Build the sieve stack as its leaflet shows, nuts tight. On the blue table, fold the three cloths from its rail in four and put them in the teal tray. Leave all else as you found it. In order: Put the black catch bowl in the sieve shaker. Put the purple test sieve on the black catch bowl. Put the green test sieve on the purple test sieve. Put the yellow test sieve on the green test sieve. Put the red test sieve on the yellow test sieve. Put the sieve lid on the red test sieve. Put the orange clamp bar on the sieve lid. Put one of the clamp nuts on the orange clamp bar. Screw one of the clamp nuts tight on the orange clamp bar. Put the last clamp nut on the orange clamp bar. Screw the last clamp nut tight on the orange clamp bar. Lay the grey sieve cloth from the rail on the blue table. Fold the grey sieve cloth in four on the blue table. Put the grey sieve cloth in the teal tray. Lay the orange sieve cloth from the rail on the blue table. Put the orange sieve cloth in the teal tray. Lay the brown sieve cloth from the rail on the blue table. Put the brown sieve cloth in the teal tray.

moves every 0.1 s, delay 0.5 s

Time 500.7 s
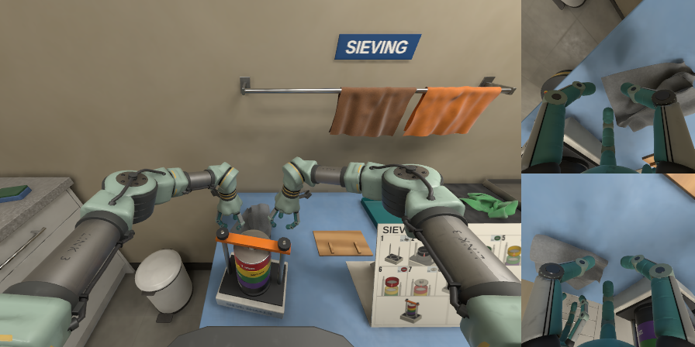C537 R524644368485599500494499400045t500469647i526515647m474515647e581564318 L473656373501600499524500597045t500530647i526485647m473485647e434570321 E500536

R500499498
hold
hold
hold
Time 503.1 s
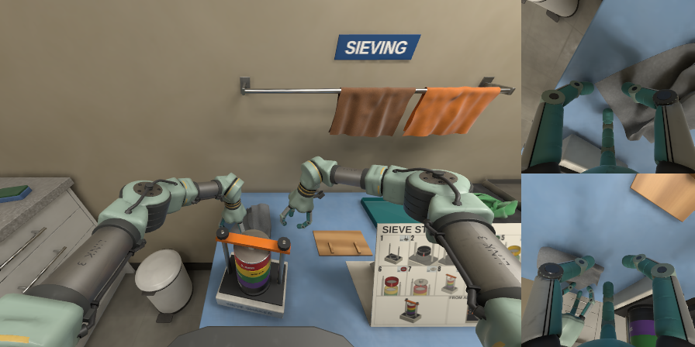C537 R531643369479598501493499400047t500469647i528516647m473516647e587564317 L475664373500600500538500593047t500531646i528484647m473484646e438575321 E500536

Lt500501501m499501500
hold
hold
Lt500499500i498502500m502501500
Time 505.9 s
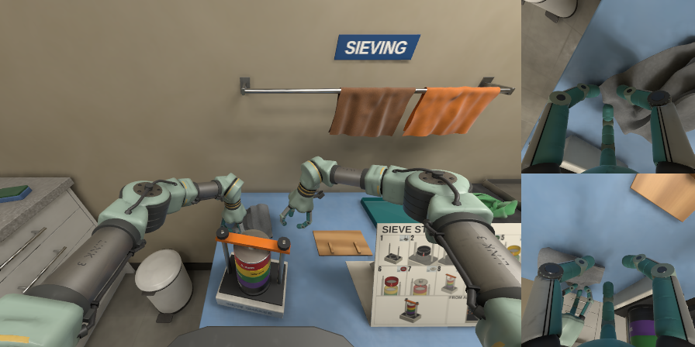C537 R531643369479598500493499400047t500469647i528516647m473516647e586564317 L475664373500600500539500592027t500522646i519489646m482489645e438575321 E500536

L499501498t500498500i496501499m504502499
Lt500500501i499499501m501500501
Lt500502502i501498502m499499502
Lt500498500i496501499m504502499
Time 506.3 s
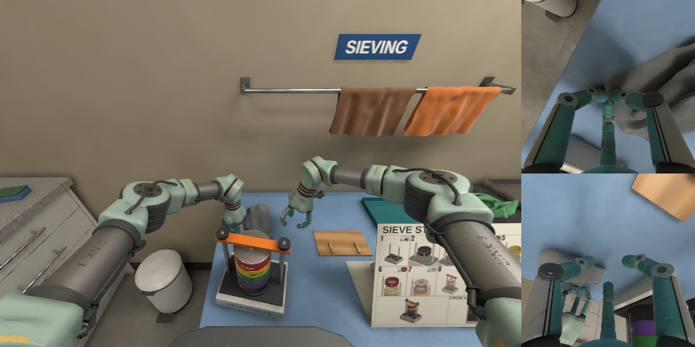C537 R531643369479598500493499400047t500469647i528516647m473516647e587564316 L475665373500600500539500592004t500512642i508497641m492496641e438575320 E500536

Lt500495499i492504496m508504496
Lt500492497i488506493m511506493
Li488507493m512507493
Lt500492496i487507493m513507493
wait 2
L499501498t500491496i487507492
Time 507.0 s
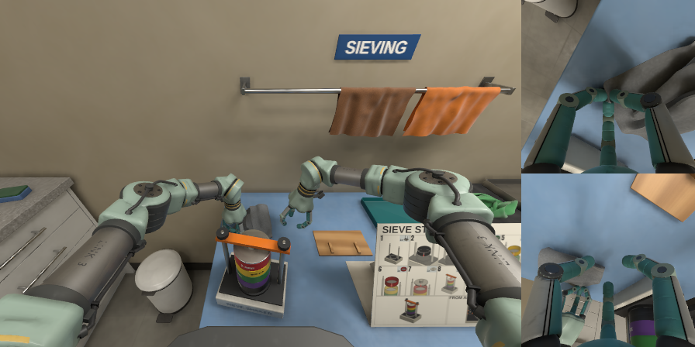C537 R531643369479598500493499400047t500469647i528516647m473516647e587564317 L475664373500600500539500592004t500511643i508496643m491496643e438575321 E500536

Lm513507492
hold
hold
Lm514507492
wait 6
L499494498500500498500
L498488497500499496500
L498478498500499494500
L500471498501499492500
L503466498501499491500
L506465497501498490500
L510466497500498490500
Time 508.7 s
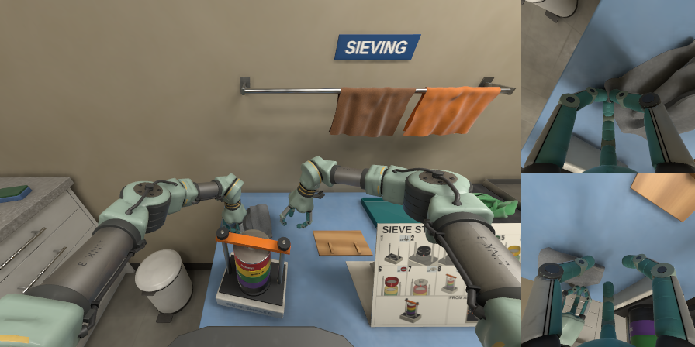C537 R531643369479598500493499400047t500469647i528516647m473516647e586564316 L475664373501600500539500592003t500510644i508496643m492496643e436574320 E500536

L511468498500499490500
L513468497500499490500
L512469497501499490500
L513468497501499490500
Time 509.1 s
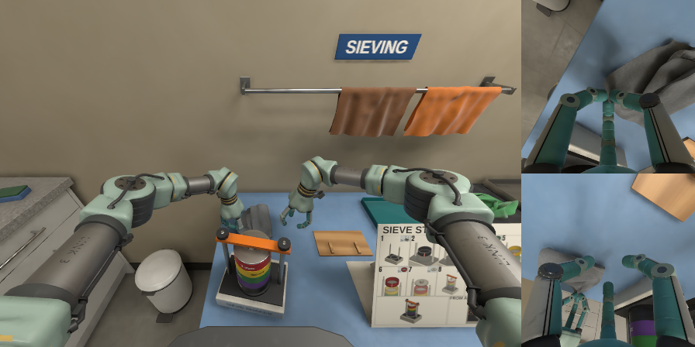C537 R531643369479598500493499400047t500469647i528516647m473516647e587564316 L476654372510599501537495593003t500510644i508496644m492496644e428568320 E500536

L513469497500499490500
L514469497500498491500
L514469497500498491500
L514469497501498490500
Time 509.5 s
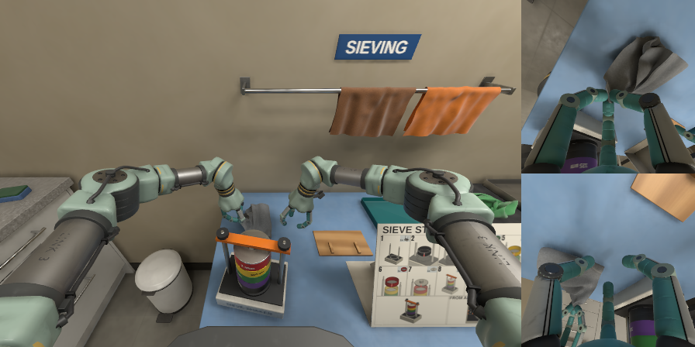C537 R531643369479598500493499400047t500469647i528516647m473516647e587564316 L480644372522598502535491593003t500510644i508496644m492496644e423564319 E500536

L515470496501499490500
L516470495501499490500
L516471495500499490500
L517471495500499490500
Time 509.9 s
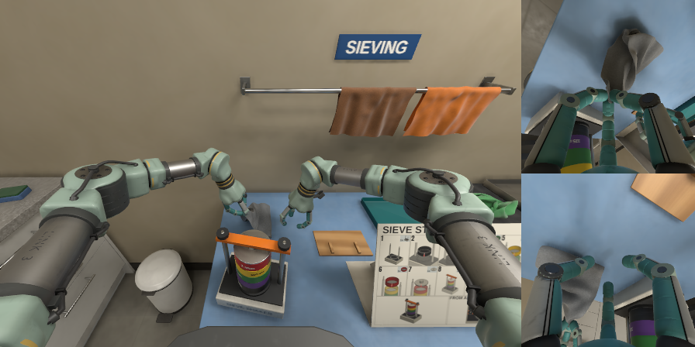C537 R531643369479598500493499400047t500469647i528516647m473516647e587564316 L485633372533595503531487594003t500510644i508496644m492496644e420561318 E500536

L517472496500499490500
L516473496501499491500
L514476496501499492500
L510481496501499494500
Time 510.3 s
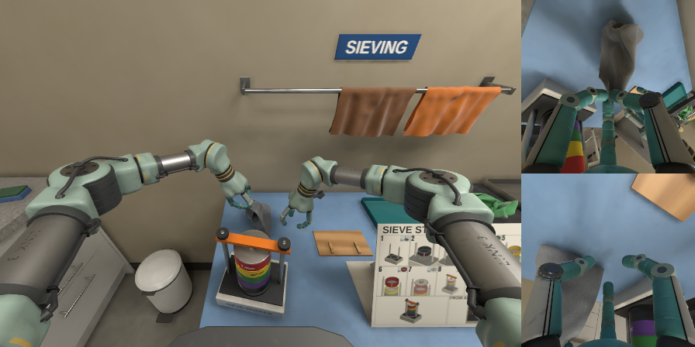C537 R531643369479598500493499400047t500469647i528516647m473516647e587564316 L491623371543590504528482594003t500510644i508496644m492496644e417559317 E500536

L508486497500499495500
hold
L502495498
hold
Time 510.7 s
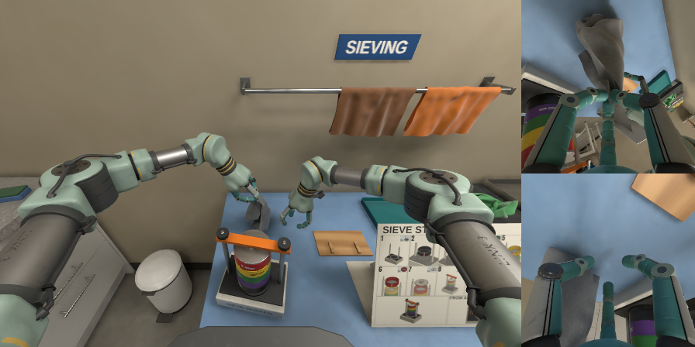C537 R531643369479598500493499400047t500469647i528516647m473516647e587564316 L497614370553585505525479594003t500510644i508496644m492496644e415558317 E500536

L500498498
hold
hold
hold
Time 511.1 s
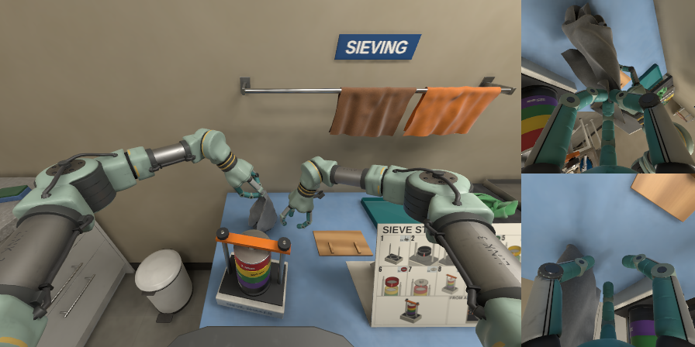C537 R531643369479598500493499400047t500469647i528516647m473516647e587564316 L500609370557582506523477595003t500510644i508496644m492495644e415558317 E500536

L500499499
hold
hold
hold
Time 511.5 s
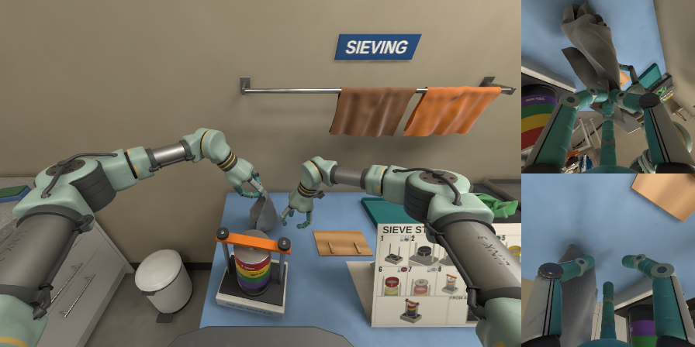C537 R531643369479598500493499400047t500469647i528516647m473516647e587564316 L500609369558582506523477595003t500510644i508496644m492495644e415558317 E500536

L500499498
hold
hold
L500499499
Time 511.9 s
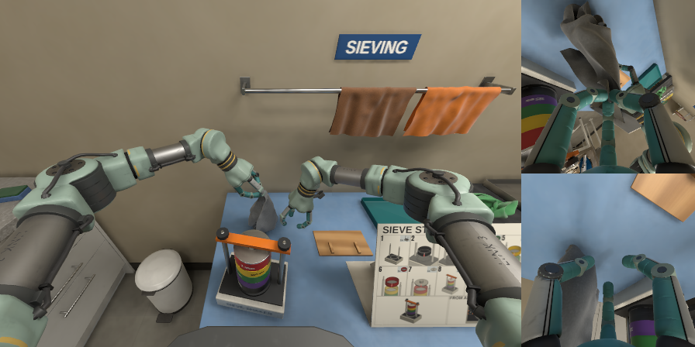C537 R531643369479598500493499400047t500469647i528516647m473516647e587564316 L500609370558582506523477595003t500510644i508496644m492495644e415558317 E500536

hold
hold
hold
hold
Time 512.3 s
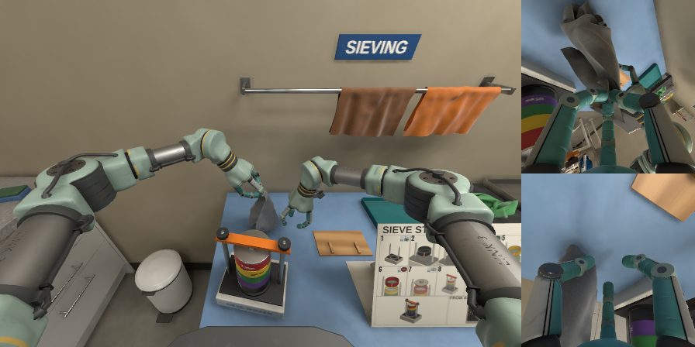C537 R531643369479598500493499400047t500469647i528516647m473516647e587564316 L500609370558582506523477595003t500510644i508496644m492495644e415558317 E500536

hold
L499503498502501500500
L498509499505503501500
L497516500508505501500
L496519502509506501500
L495519505510507501500
L495516507511507502500
L495512509511506502500
L495508511512506503500
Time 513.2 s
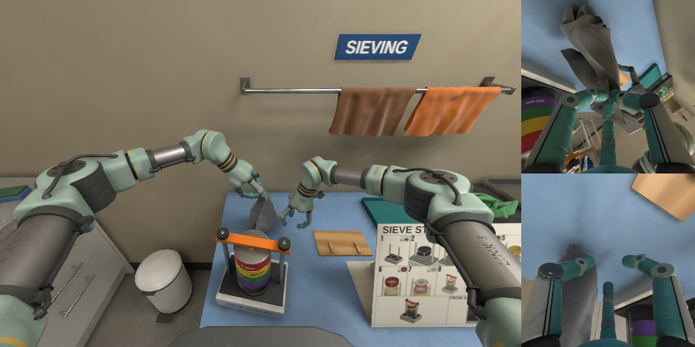C537 R531643369479598500493499400047t500469647i528516647m473516647e587564316 L499611370557582507525474593003t500510644i508496644m492495644e414560316 E500536

L495506511511506503500
L495506512511507503500
L495507512511507503500
L495507512511507503500
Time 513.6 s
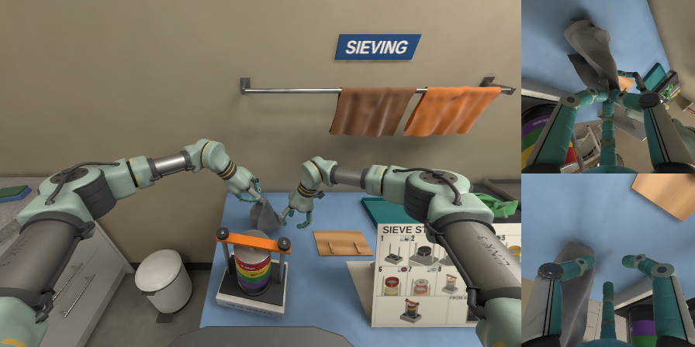C537 R531643369479598500493499400047t500469647i528516647m473516647e587564316 L498618372557581512533464587003t500510644i508496644m492495644e414564316 E500536

L495508512511507504500
L495508513511507504500
L495510513510507504500i486507492
L495510513510507504500
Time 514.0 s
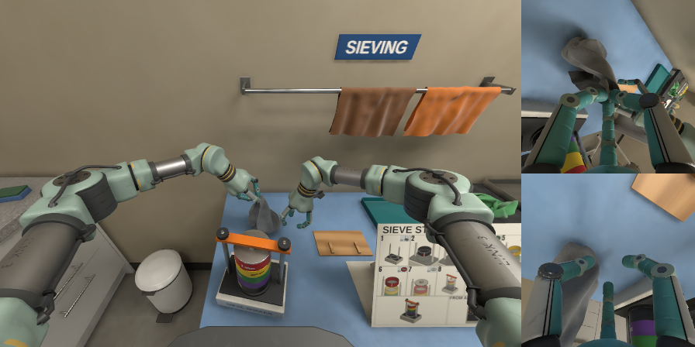C537 R531643369479598500493499400047t500469647i528516647m473516647e587564316 L496621377555581519541454579003t500510644i508496644m492495644e414565316 E500536

L494511512510507505500
L494511512510508505500t500490495
L494511512510508505500m514508491
L494511512510507505500i486507491
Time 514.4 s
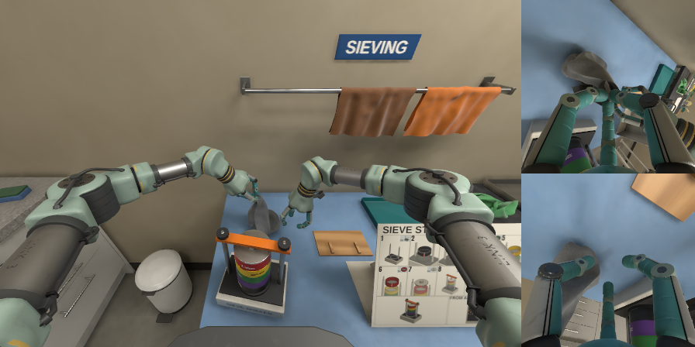C537 R531643369479598500493499400047t500469647i528516647m473516647e587564316 L494624382553581524549447569003t500510644i508496644m492495644e415567316 E500536

L495510511509507504500
L496509510508506504500
L497506507506505503500
L497504505505503502500
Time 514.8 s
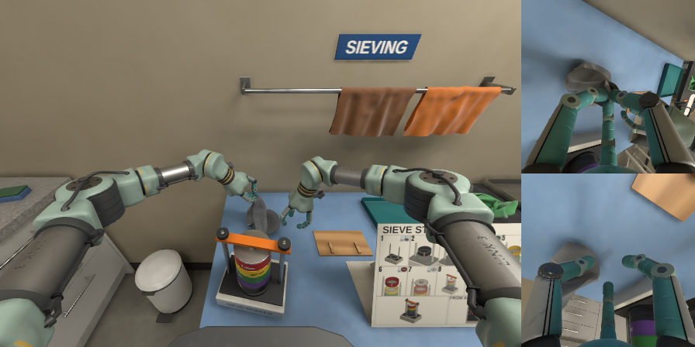C537 R531643369479598500493499400047t500469647i528516647m473516647e587564316 L492628387552581529558442557003t500510644i508496644m492495644e417569317 E500536

hold
hold
hold
hold
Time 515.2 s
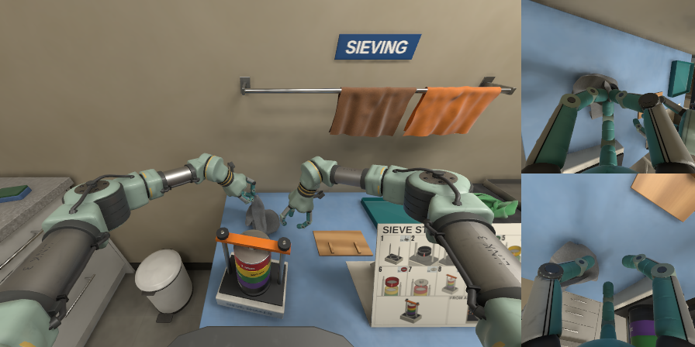C537 R531643369479598500493499400047t500469647i528516647m473516647e587564316 L491632391550580533565440546003t500510644i508496644m492495644e419572317 E500536

hold
hold
hold
hold
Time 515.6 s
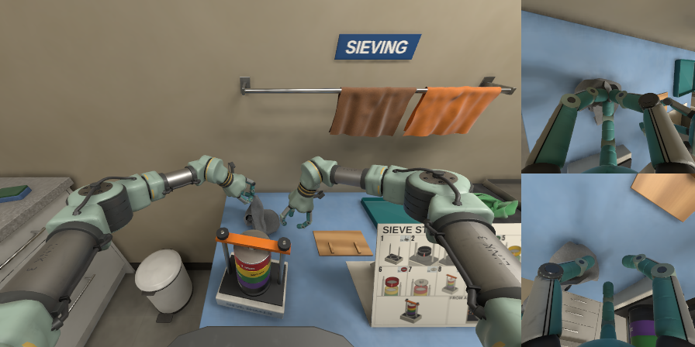C537 R531643369479598500493499400047t500469647i528516647m473516647e587564316 L490634393550580534567439543003t500510644i508496644m492495644e419572317 E500536

R497498498500503500500 L500500500501501501500
R493497498499506499500 L499502501502502502500
R489495498498510499500 L498505503504504503500
R486494499498513499500 L497507504505504503500
R485494499498515499500 L497509506506505503500
R483494499498515499500 L497509506506505503500
R484494499498515499500 L498508506506505504500
